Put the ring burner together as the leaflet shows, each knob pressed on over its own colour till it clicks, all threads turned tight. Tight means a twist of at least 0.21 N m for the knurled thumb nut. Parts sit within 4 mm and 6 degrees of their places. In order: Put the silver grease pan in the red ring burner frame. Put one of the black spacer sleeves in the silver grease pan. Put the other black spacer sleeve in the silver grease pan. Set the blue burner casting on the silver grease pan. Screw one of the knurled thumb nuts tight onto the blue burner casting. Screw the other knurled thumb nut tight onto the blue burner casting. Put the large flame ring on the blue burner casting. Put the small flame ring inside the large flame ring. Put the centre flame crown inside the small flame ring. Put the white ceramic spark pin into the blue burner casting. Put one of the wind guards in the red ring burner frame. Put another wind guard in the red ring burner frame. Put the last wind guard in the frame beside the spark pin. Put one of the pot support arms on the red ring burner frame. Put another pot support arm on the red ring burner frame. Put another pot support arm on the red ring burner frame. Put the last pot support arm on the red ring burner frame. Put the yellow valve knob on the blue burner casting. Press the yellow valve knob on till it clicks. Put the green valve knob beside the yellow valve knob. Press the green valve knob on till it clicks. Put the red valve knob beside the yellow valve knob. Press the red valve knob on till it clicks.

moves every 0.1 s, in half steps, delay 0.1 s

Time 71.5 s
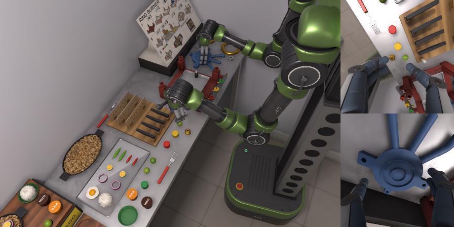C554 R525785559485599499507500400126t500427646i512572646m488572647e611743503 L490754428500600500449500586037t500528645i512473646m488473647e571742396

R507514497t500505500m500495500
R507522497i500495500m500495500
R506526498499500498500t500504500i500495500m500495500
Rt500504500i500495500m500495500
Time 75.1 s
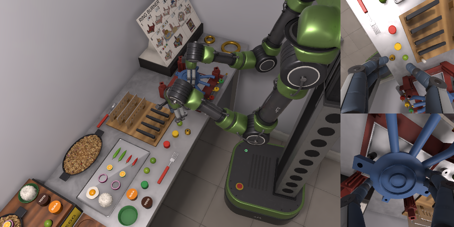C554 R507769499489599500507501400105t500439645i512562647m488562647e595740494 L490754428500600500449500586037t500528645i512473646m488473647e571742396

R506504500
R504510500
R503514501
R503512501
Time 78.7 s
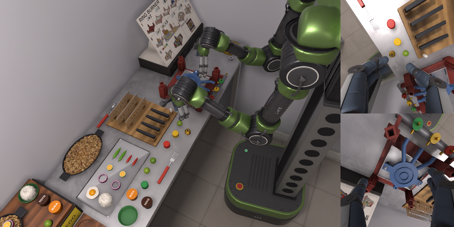C554 R527756507487599501511503401126t500426645i512573647m488573646e614744497 L498755434500600499455501589037t500528645i512473646m488473647e579743396

R656566527496508484500 L635526607496534502500
R655568529497508486500 L637526608496534502500
R654568532 L639526607496534502500
R655570536500504494500 L639526607496534500500
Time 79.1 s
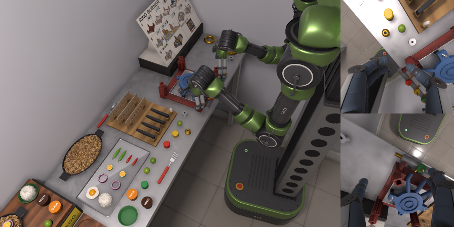C554 R551767511495600500507500400126t500426645i512573647m488573646e640742499 L519759452498600496472503596037t500528645i512473646m488473647e588744393

R654570538500502496500 L639526607497536499500
R652572537500500496500 L635526613497536499500
R647574537 L629528620497536499500
R631584530501500497500 L616528630496536500500
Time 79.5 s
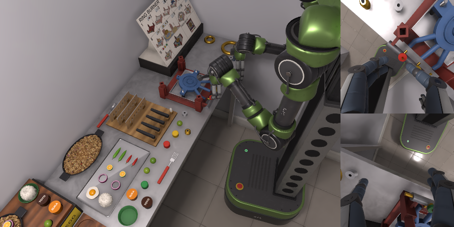C554 R575779518497600500506500400126t500426645i512573647m488573646e666732495 L540764469496600494491506599037t500528645i512473646m488473647e589744392

R608598525501500497500 L603528639496536500500
R573610515 L586528651495538498500
R543618510 L568528660497538497500
R521620504502500499500 L552528669497536497500
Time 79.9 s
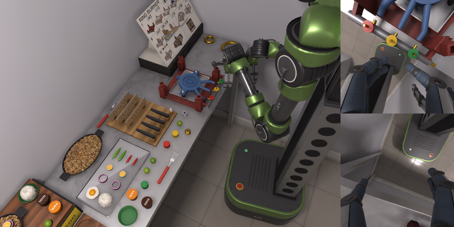C554 R591792522499600500506500400126t500426645i512573647m488573646e676725486 L554768488495600492508509599037t500528645i512473646m488473647e585743401

R509616501 L540526672497534497500
R502592499 L533524675497534499500
R500562500 L530524674495536498500
R501534497 L528524672495536498500
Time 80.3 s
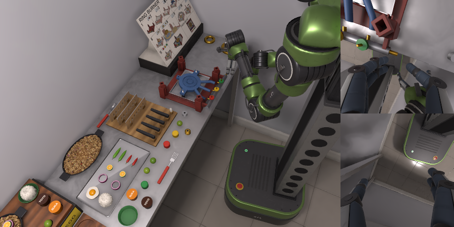C554 R593812523499600500506501400126t500426645i512573647m488573646e673727485 L562773518494599489530512595037t500528645i512473646m488473647e580736429

R501514497 L526524669497534497500
L522530653497530499500
L518538629499526498500
L512538586
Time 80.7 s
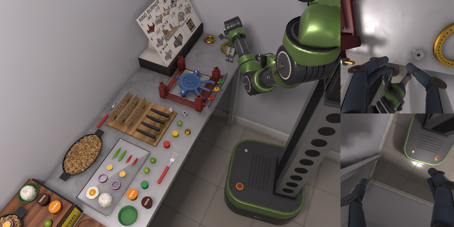C554 R593815523499600500506501400126t500426645i512573647m488573646e673727486 L566778544493599487547515587037t500528645i512473646m488473647e578720454

L506532545
L500520515
hold
hold
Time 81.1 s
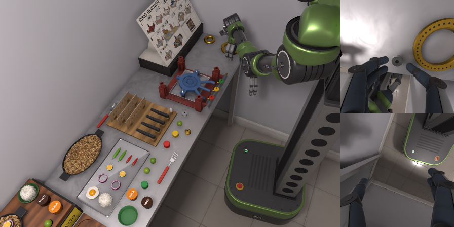C554 R593815523499600500506501400126t500426645i512573647m488573646e673727486 L568783552492599487552515584037t500528645i512473646m488473647e577714460

hold
hold
L498508496500502500500t500496500i500504500m500504500
L498518494t500495500m500505500
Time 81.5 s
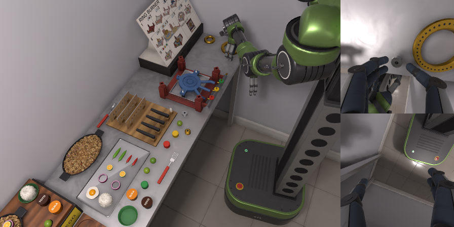C554 R593815523499600500506500400126t500426645i512573647m488573646e673727486 L567784553493599488552514584037t500528645i512473646m488473647e577714460

L498526494i500504500m500505500
L498528496t500495500i500504500m500505500
L499522498t500495500i500504500m500505500
Lt500495500i500504500m500505500
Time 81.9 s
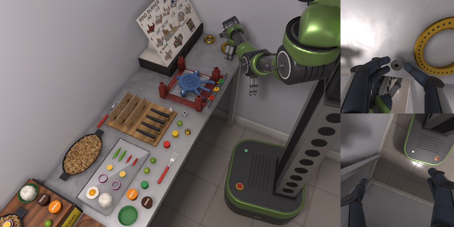C554 R593815523499600500506501400126t500426645i512573647m488573646e673727486 L567787552493599487552515584028t500523645i512478646m488478647e577714460

L501504497t500495500i500504500m500505500
Lt500501500i500504500m500501500
Lt500499500i500499500m500502499
Lt500491497i500506498m500508497
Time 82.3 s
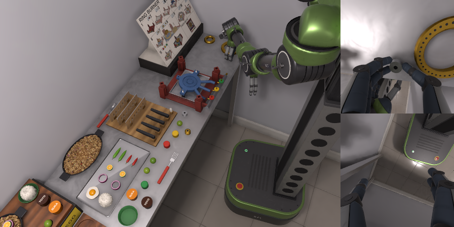C554 R593815523499600500506501400126t500426645i512573647m488573646e673727486 L567789552492599488552514584022t500520646i512481647m488480647e577713461

Lt500481493i500511496m500514495
L501496497t500476488i500517493m500519492
L501480497t500478489m500520492
L493460494500496500500t500481491i500514495m500519493
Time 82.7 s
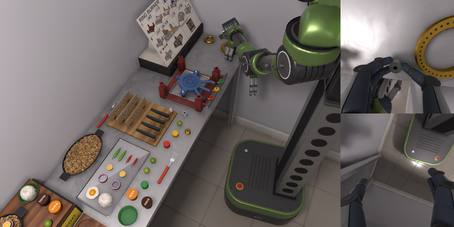C554 R593815523499600500506500400126t500426645i512573647m488573646e673727486 L567789552493599487552515584018t500516645i512483646m488481647e577713461

L466440475501482502500t500487495i500511497m500516495
L431426453501466502500
L400424431502452499500t500484494i500512496m500518494
L381428417502444499500t500481492i500514495m500520493
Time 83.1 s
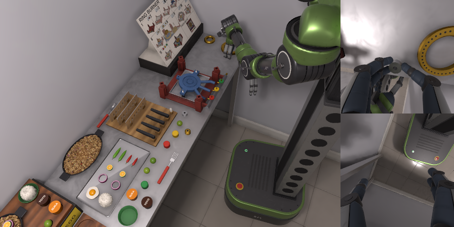C554 R593815523499600500506500400126t500426645i512573647m488573646e673727486 L561780548493599487543514589017t500516645i512483646m488481647e575720454

L372434410502438499500t500479490i500516494m500521492
L369436407500436500500
L369436407498434501500i500515494
L369438407497434499500
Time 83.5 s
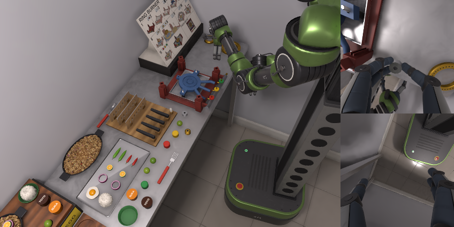C554 R593815523499600500506500400126t500426645i512573647m488573646e673727486 L541769534499599487511513599017t500516644i512484646m488481647e569726443

L370440409497436499500
L376446413497438499500
L407468432498454501500
L443490456498472501500
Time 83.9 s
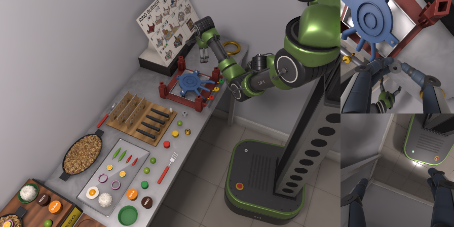C554 R593815523499600500506500400126t500426645i512573647m488573646e673727486 L523761522504599487481514597017t500516644i512484646m488481647e564728439

L474504478
L492504490498494501500
hold
hold
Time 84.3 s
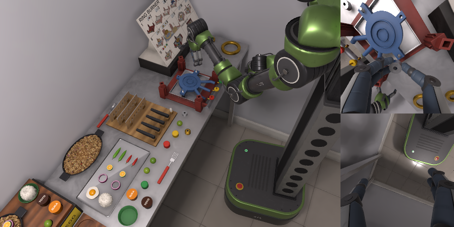C554 R593815523499600500506500400126t500426645i512573647m488573646e673727486 L516761517505599486469515594017t500516644i512484646m488481647e561728437

hold
hold
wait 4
R501496497e497494499 L501492497e502494499
R501484497e497484499 L501482497e502484499
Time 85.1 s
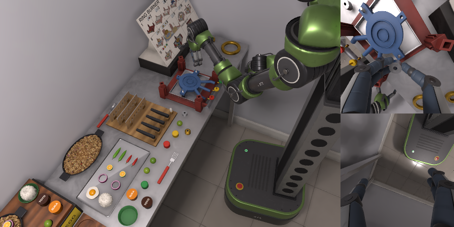C554 R593815523499600500506500400126t500426645i512573647m488573646e673727486 L516761517505599486468515594017t500516644i512484646m488481647e561728437

R501466497e499468498 L501466497e502468499
R501448497e501454497 L501448497e500456500
R502436499e503446497 L503434497e499446503
R501434497e501444497 L503432497e499444503
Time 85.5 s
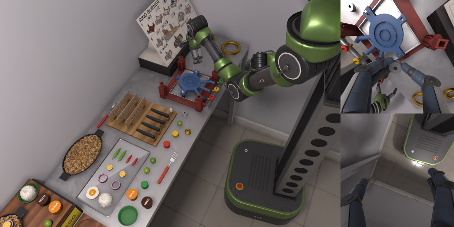C554 R593809523499600500506500400126t500426645i512573647m488573646e673723486 L515755517505599486468515594017t500516644i512484646m488481647e561724437

R501438497e499444498 L501438497e500444500
R501444497e498444501 L501444497e500444500
R501442497e499444498 L501442497e500444500
R501446497e499444498 L501444497e500444500
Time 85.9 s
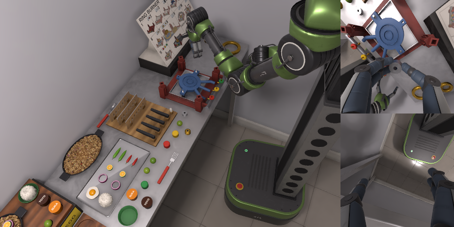C554 R593799523499600500506500400126t500426645i512573647m488573646e673712485 L516744517505599486468515594017t500516644i512484646m488481647e561713438

R501444497e499444498 L501444497e500444500
R501452497e497446499 L503450497e501446497
R501464497e496456500 L502464495e503454497
Lt500480491m500522491
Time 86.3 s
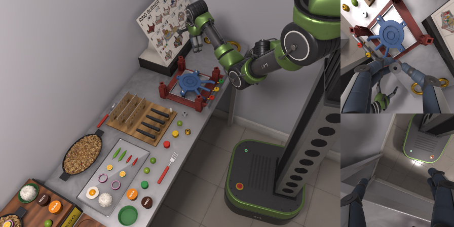C554 R593791523499600500506500400126t500426645i512573647m488573646e673704485 L516736517505599486468515594017t500516644i512484646m488481647e561704438

hold
L501494497
hold
hold
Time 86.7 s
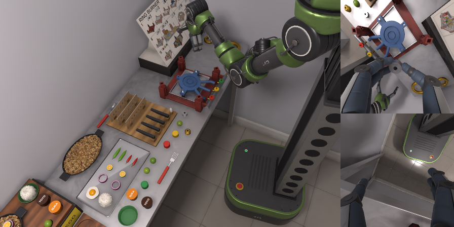C554 R593790523499600500506500400126t500426645i512573647m488573646e673702486 L516736516505599486468515594017t500516644i512484646m488481647e561703437

hold
hold
L501522497
L501550497
L501588497
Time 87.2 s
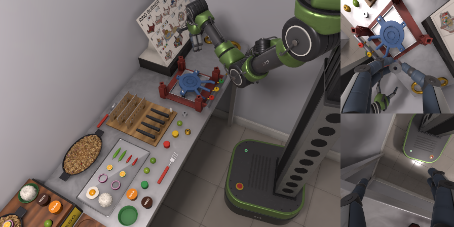C554 R593790523499600500506500400126t500426645i512573647m488573646e673702486 L515738517505599486468515594017t500516644i512484646m488481647e562703437

L501616497
L503634497
L503636497
L503610497
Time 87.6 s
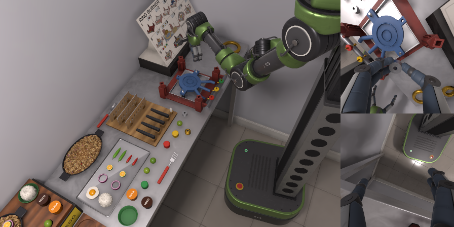C554 R593790523499600500506501400126t500426645i512573647m488573646e673702486 L515758517506599485468516594017t500516644i512484646m488481647e563705435

L503576497
L503540497
hold
Lt500486495i500511496m500518493
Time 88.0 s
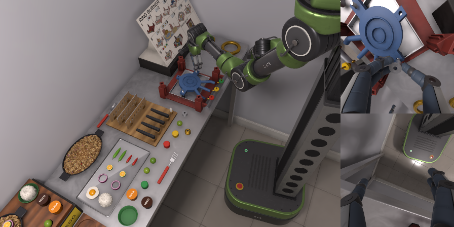C554 R593790523499600500506500400126t500426645i512573647m488573646e673702486 L516768517505599486468515594017t500516644i512484646m488481647e563705434

Lt500487495i500510496m500517493
hold
Lm500516494
hold
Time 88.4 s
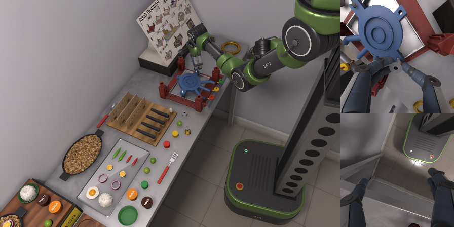C554 R593790523499600500506500400126t500426645i512573647m488573646e673702486 L516768517505599486468515594017t500517645i512484646m488482646e563705434

hold
L499502498503502501500
L497506497504502500500
L497514497
L498516496
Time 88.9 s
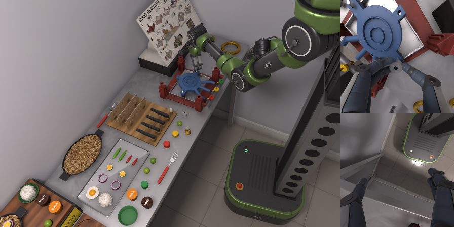C554 R593790523499600500506500400126t500426645i512573647m488573646e673702486 L515769517505599487469514594017t500517645i512484646m488482646e563705434

L501518497
L501516497
hold
hold
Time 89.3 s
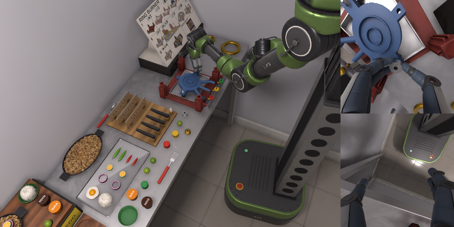C554 R593790523499600500506501400126t500426645i512573647m488573646e673702486 L515772516505599488469513594017t500517645i512484646m488481646e563705434

Lt500484494i500511496m500518494
Lt500481492i500513495m500519492
Lt500479491i500515494m500521491
hold
L502502499500504500500
L504502498500528500500t500480491
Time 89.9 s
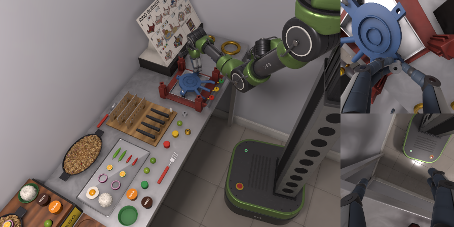C554 R593790522499600500506501400126t500426645i512573647m488573646e673702486 L515772516505599488469513594017t500516645i512484645m488481646e563705434

L504502498500558500500
L506502500500594500500
L506502500500622500500
L508502499500640500500
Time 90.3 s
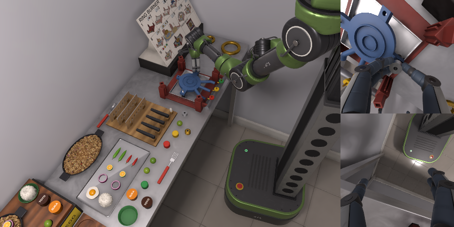C554 R593790523499600500506501400126t500426645i512573647m488573646e673702486 L515772517500599486501514599017t500517645i512484645m488482646e562704434

L507502497502648499500
L507502495501652497500
L507502495501654497500
L506502493501654497500
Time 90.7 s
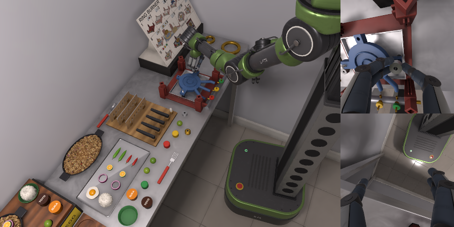C554 R593790523499600500506500400126t500426645i512573647m488573646e673702486 L516772517489599491578514561016t500517645i512485645m488482646e556698441

L505502491499654498500
L504502490499654498500i500512495
L503502490499652498500
L500502489499652498500
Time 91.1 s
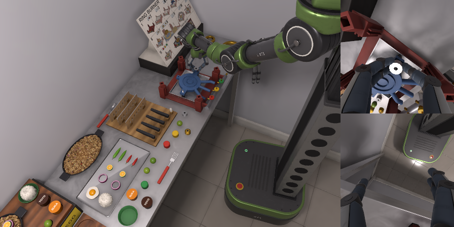C554 R593790523499600500506501400126t500426645i512573647m488573646e673702486 L517772516486599502598514483016t500517645i512486645m488482646e552691448

L498500490497652499500
L498502490498652501500
L496502491498654501500
L494500492498654501500
